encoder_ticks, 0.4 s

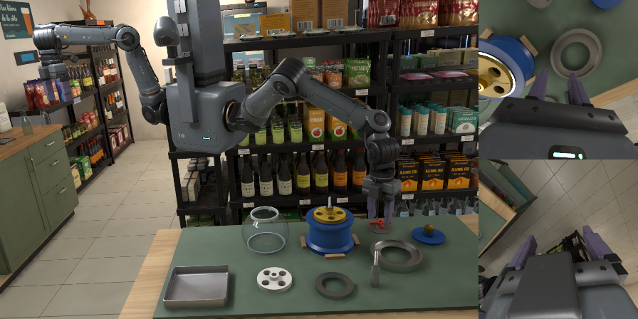R joints 167 -2 146 81 85 81 -129, 429 -345 509, 0 0 -100, 0 -100 0, 94. L joints 139 40 105 83 41 40 118, 209 775 146, 0 1 -100, 26 96 1, 40. Torso joints 755. Base. Camera 1256 967 716, -79 -51 -34, -52 85 -7
3949,2027,3704,2971,3011,2971,581,94,3634,2506,3241,2992,2515,2509,3386,40,755,0,0,2048

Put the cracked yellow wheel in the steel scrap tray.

3949,2027,3705,2970,3011,2972,581,94,3685,2331,3175,3175,2548,2517,3378,40,755,0,0,2048
